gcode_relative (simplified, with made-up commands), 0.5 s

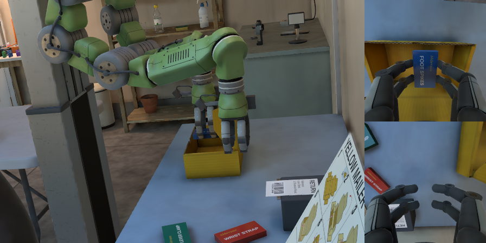R 453 -290 125, 0 0 -100, 0 100 0, 24, tips 18 -20 131, 18 20 130, -18 20 131, -18 -20 130. L 339 -38 90, -1 1 -100, -3 100 1, 42, tips 18 29 146, 18 -30 146, -18 -29 146, -18 29 146. Base. Camera 607 -1464 594, -22 93 -30, 97 19 -13

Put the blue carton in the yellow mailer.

T2 G91 G1 X8.4 Y-11.1 Z-66.2 A0.0 B0.0 C0.0 S27.3
